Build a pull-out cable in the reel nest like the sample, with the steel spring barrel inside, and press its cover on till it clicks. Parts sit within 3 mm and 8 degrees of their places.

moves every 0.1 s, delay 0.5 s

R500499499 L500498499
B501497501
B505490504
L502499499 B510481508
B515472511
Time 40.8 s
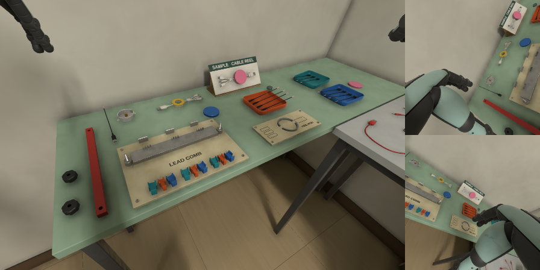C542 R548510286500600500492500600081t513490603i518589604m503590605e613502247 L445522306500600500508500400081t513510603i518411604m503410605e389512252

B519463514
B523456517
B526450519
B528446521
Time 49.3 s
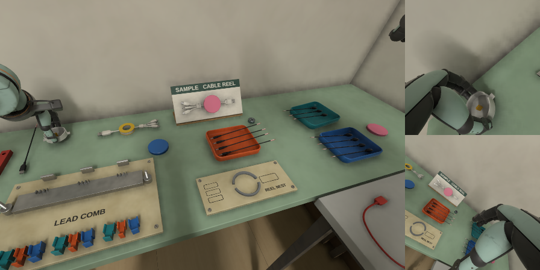C542 R548510286500600500492500600081t513490603i518589604m503590605e613502247 L405583341500600500543500410044t513490604i517434605m503433605e380544253

L548489486500503500500
L548492486500503499500
L548494485499503499500
L548495485499503500500
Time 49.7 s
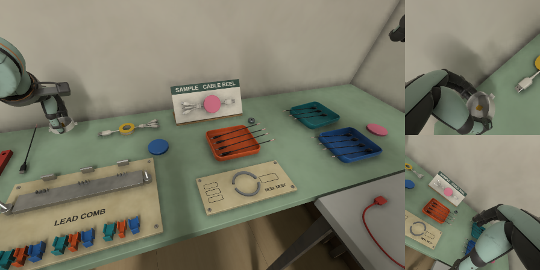C542 R548510286500600500492500600081t513490603i518589604m503590605e613502247 L418572338499600500540500408044t513490604i517434605m503433605e382540256

L548497486500503500500
L548499486500503500500
L548500485500503499500
L548500485500503499500
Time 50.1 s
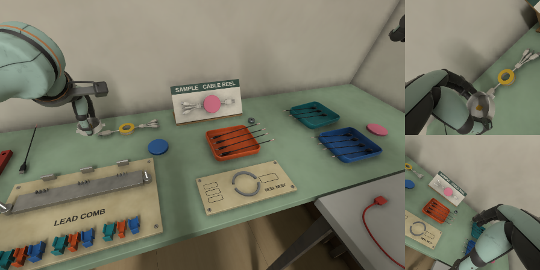C542 R548510286500600500492500600081t513490603i518589604m503590605e613502247 L440568332500600500536501407044t513490604i517434605m503433605e389537263

L547501485500503500500
L547502485500503500500t499488499i500508499
L547503486500503499500
L547504486500503499500
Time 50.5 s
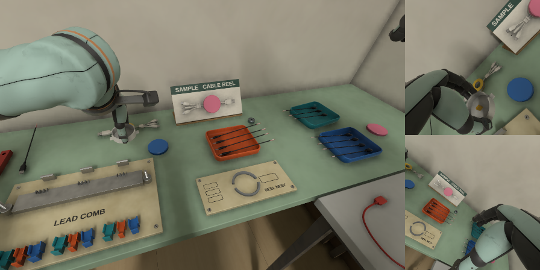C542 R548510286500600500492500600081t513490603i518589604m503590605e613502247 L464568325499600500531500405044t513490604i517434605m503433605e403532273

L547505485500503500500
L547506485500503500500e542503509
L546507486500503499500e542507507
L545508486500503499500e541507504
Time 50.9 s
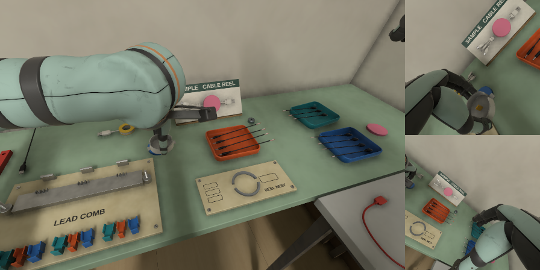C542 R548510286500600500492500600081t513490603i518589604m503590605e613502247 L482569320499600500527501404044t512490604i518434605m503433605e414529278

L542509486500503499500e540506501
L538509487500502499500t502488498e536509500
L530508490500502499500
L521507493
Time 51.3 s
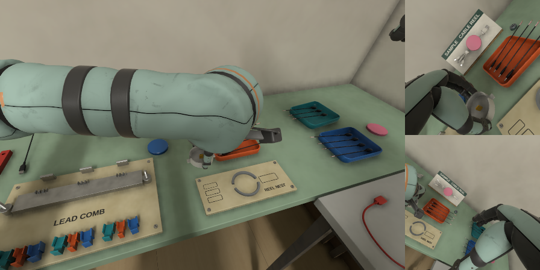C542 R548510286500600500492500600081t513490603i518589604m503590605e613501247 L504572314499600500523500403044t511490605i518434605m503433605e433527283

L510503496
hold
hold
L499498499
